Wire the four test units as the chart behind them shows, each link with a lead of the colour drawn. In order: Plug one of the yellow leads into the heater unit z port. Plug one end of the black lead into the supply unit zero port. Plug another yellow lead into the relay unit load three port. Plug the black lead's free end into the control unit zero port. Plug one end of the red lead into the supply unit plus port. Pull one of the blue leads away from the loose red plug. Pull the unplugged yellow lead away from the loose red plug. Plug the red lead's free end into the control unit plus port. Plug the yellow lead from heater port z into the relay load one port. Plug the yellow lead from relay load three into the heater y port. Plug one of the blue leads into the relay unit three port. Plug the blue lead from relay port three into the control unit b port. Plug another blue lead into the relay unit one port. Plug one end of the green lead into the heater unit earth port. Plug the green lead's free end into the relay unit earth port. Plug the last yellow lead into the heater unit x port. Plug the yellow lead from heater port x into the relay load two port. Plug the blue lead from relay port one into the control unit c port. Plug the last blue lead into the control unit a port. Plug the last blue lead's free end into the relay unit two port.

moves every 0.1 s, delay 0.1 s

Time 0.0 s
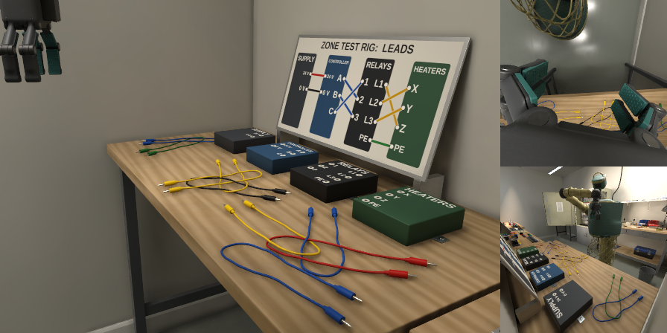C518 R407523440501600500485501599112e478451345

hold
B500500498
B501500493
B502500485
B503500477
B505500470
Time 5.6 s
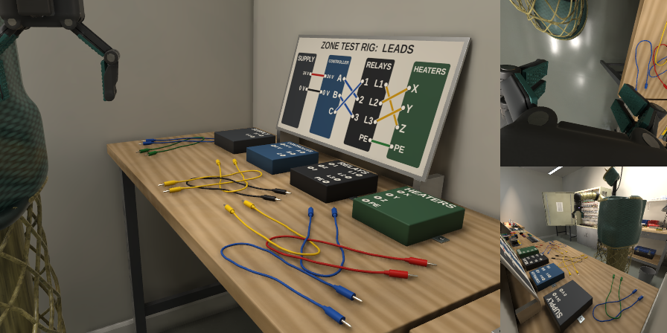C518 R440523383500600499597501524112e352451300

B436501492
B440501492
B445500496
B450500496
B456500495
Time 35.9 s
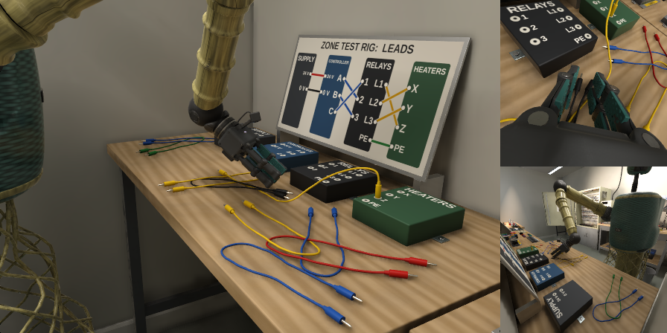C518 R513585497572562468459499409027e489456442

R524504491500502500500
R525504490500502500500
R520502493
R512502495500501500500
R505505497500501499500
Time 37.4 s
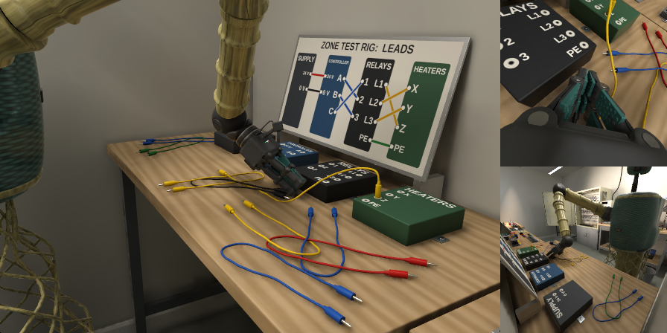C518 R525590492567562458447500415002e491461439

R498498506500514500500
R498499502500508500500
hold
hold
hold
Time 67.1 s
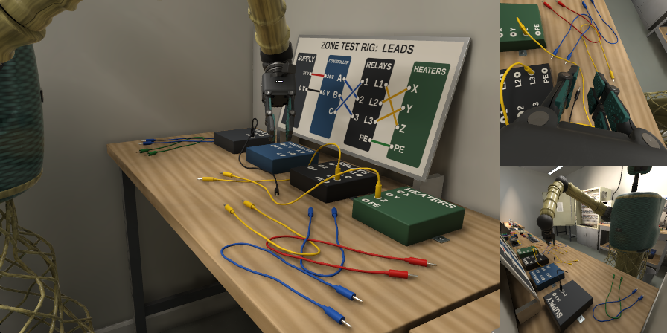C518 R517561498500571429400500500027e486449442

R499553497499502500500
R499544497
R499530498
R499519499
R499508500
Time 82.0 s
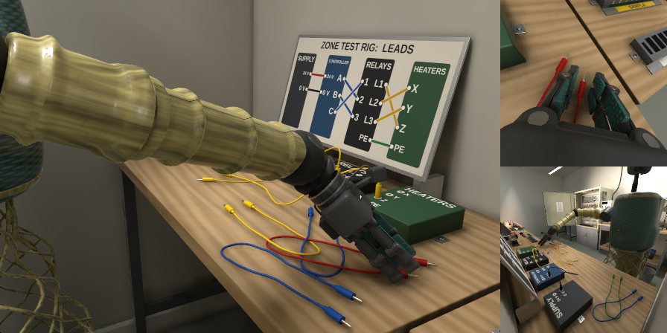C518 R558590403570569484478500402028e439507332

R500503500501500500500
hold
R500503501501500500481
hold
hold
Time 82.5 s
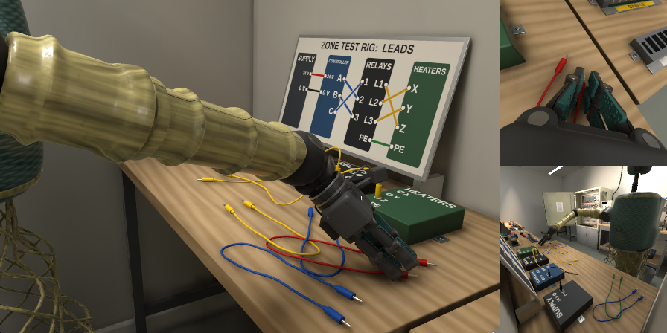C518 R558590403570569484478500403011e439507332

hold
hold
hold
R500490501
R499475502
R496457502500499502500
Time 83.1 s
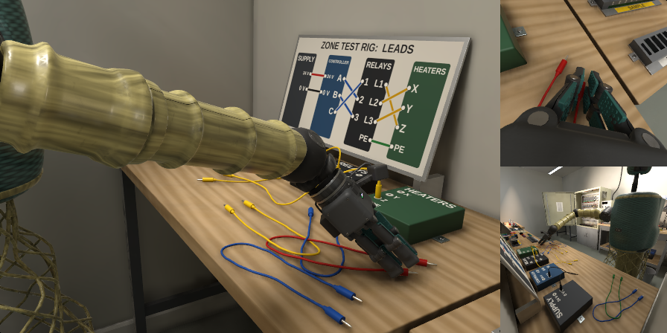C518 R558588403570570484478500403010e438509331

R488449505501498505500e483529492
R472455512502495514500
R456466517503493522500
R447475521503491526500e496503498
R445483523503490528500e503487500
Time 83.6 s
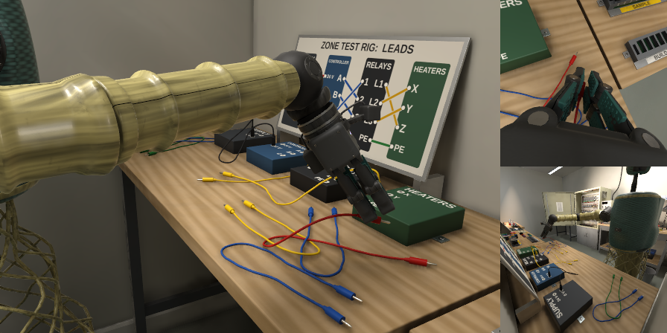C518 R544567408553585493485500401010e430523327

R445488525502490529500
R446491526501490529500
R448493528500490529500
R449497530499491529500
R450500532498491529500
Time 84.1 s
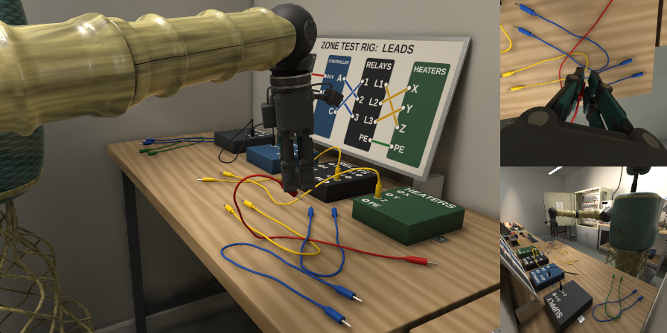C518 R516561421505600500503500400010e434513329

R451502533498490529500e530446524
R451503533497491529500e534445531
R450503533496491528500
R448504535495489525500
R447502538495488520500
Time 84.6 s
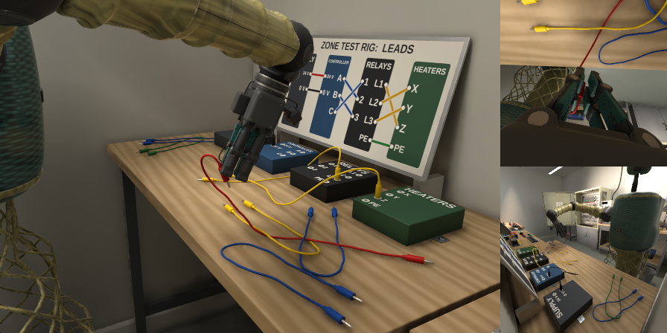C518 R489563439457590491521500402010e450487342

R448501541497487510500
R452499544500485501500
R458498548502484497500
R463497553503484496500e528470553
R466497556503484497500e529473560
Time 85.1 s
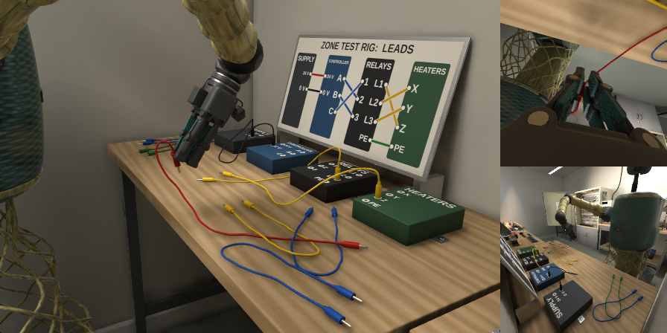C518 R465563462454585475547499412010e467468365

R466497557503484497500e528474565
R466497556504485496500e523474569
R468497557504485496500e520478571
R472495559504484497500
R479494561505483497500
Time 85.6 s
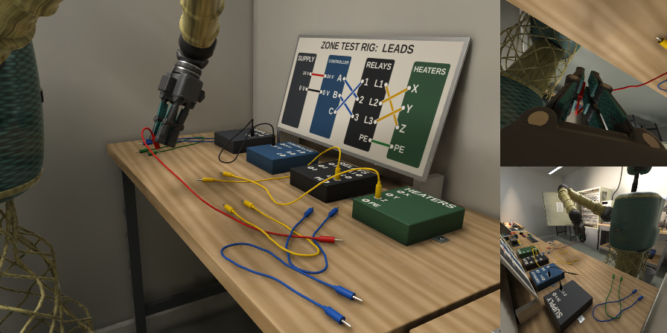C518 R449561492469589468571499430010e481453401

R492491561505482497500
R504489561505482497500
R514487561504482499500
R520487560502483500500
R522486559499483500500
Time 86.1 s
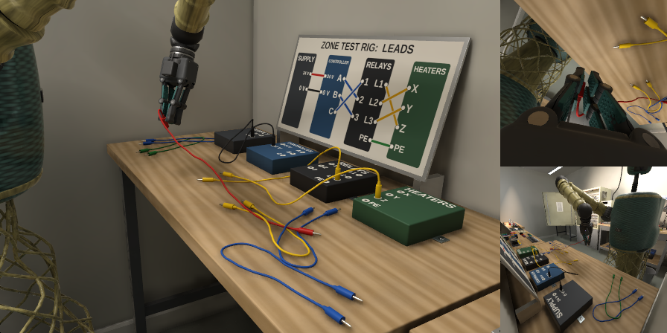C518 R450555524483593466590501457010e484447437

R522487559496483500500e499505560
R524488559495483500500
R526490558494482501500
R531492555493482500500
R534494553493482500500
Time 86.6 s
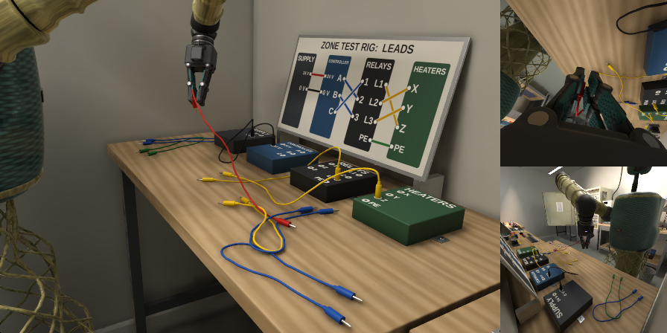C518 R464548555493589455599501487010e483449468

R539496551493481499500
R542499549493481498500
R544501548493481497500e477508556
R545501547494481497500e472505556
R545501547494481496500
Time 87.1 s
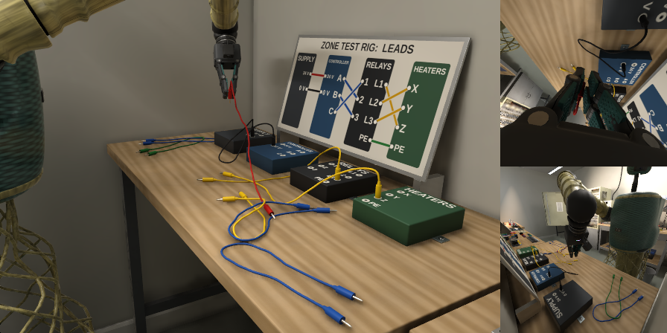C518 R486546582510582443598501520010e476457498

R544505546494481496500
R541518543494483496500
R533530538495485496500
R517538526497490497500
R505539513
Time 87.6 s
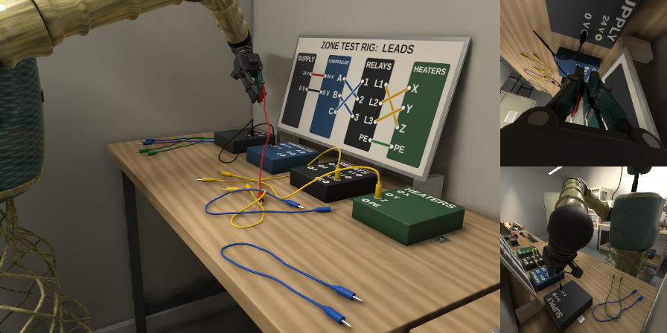C518 R506555604529575441589502546010e465472524

R500531504
R499522502
R499517502
R499517501
R500514500
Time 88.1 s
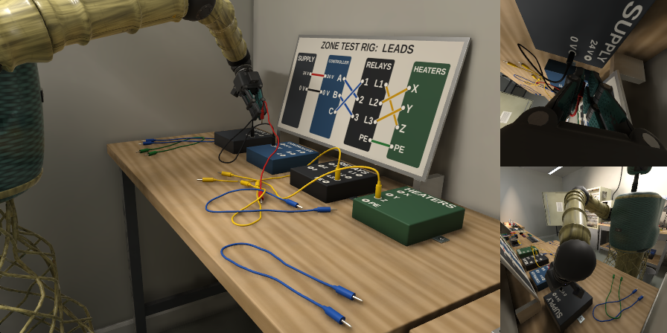C518 R506569606532575441588501548010e464482529

R500510500
R500506500
R500503500
hold
hold
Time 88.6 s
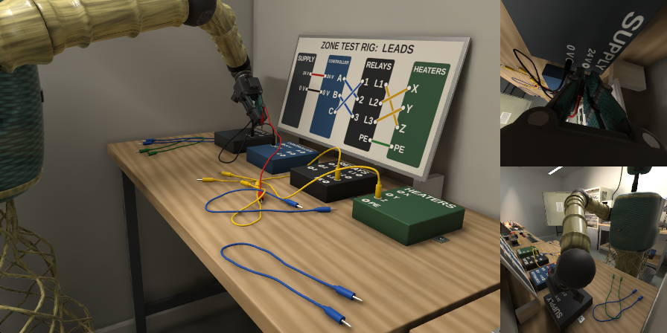C518 R506573606532575441588500548010e464485530

hold
R498505500500500499500
R498510500
R499511500
R500509500
R499507500
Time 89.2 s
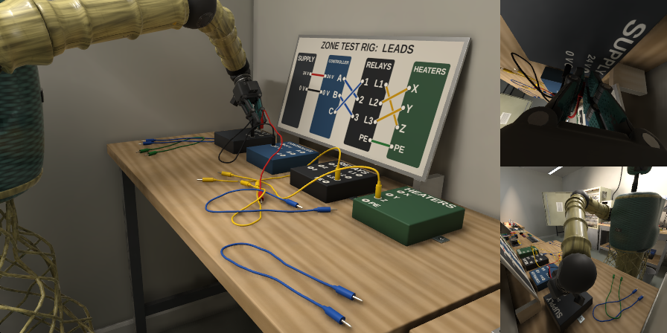C518 R506576606532574441588500548010e464487530

R499506500
R500504500
R500503500
hold
hold
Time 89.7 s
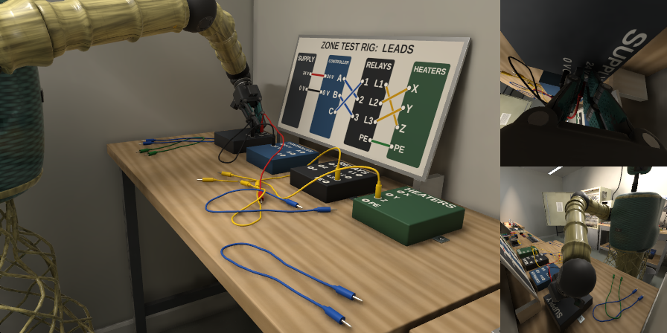C518 R506579606532574442588500548010e464489531

hold
R499501500505500503500
R499501501511499506500
R500500500516500509500
R499500501519500511500
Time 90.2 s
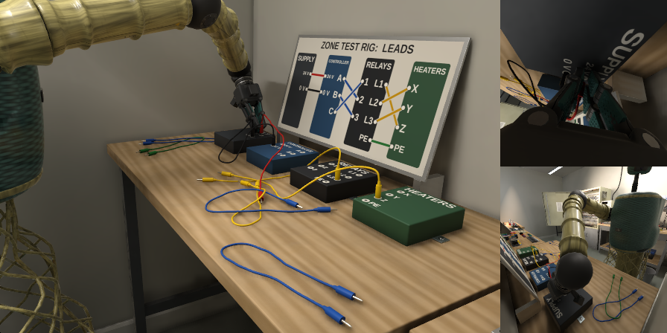C518 R506579606529581449587499549010e467487527

R500499501521500512500
R500498500521500512500
R500498500519500511500
R500500500516500509500e520500466
R500504501509500506500
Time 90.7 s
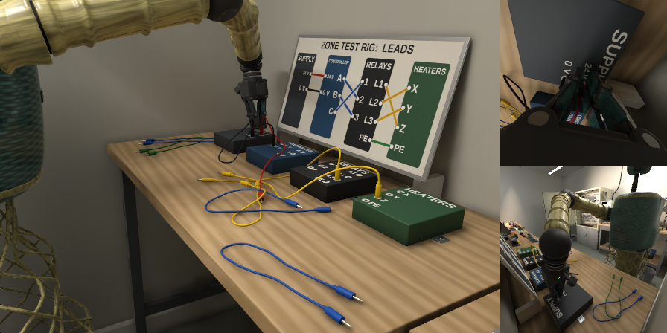C518 R506578606512597481588499548010e481483506

R500508501
R499511501
R499512501501500500500
R500511500
R500509500
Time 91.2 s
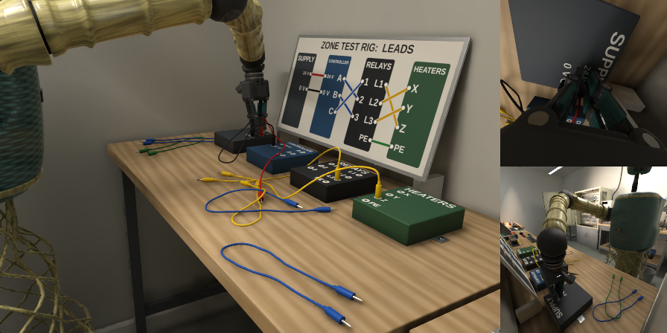C518 R506580606509599486588499548010e484483501

R500505500
R500502500
R500501500
hold
hold
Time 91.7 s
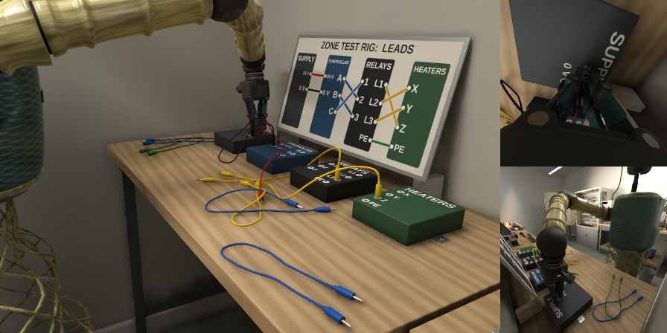C518 R506579606508599486588499548010e484483501

R500501500500500501510
R500500500500500500508
R500499500500500500500
R499496501500500500509
R497489505
R495478510
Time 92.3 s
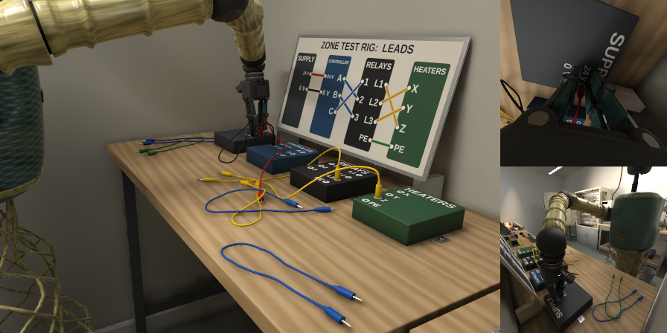C518 R506579606508599486588500548023e484483501

R493462512
R492450509
R493446495498499499500
R494451479494499497500
R494467460490498495500
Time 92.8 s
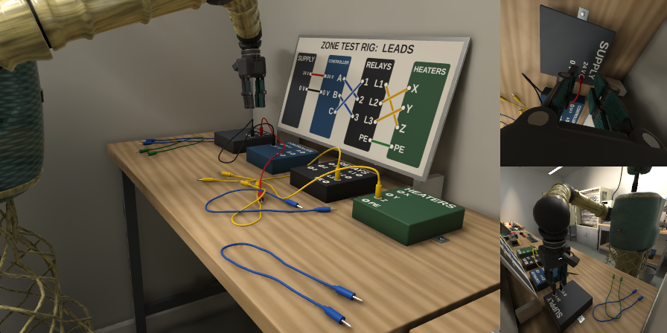C518 R503558609509599485587499549028e481473501

R492483446487497493500
R492495438485497491500
R492499436485497491500
R491501436486496493500
R491500436489494494500
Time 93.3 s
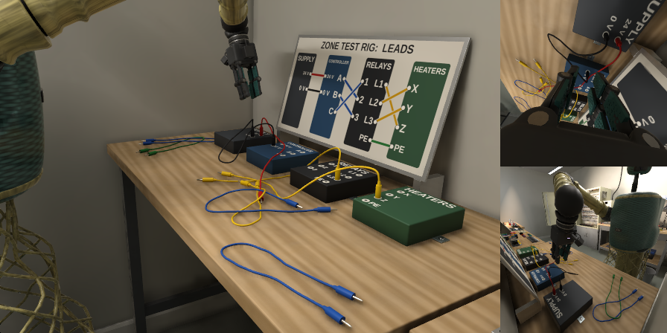C518 R499548581524591465584498553028e480455488

R491501436493491496500
R491501437497489499500
R491501437500487502500
R491501438503485504500
R491502439505483506500
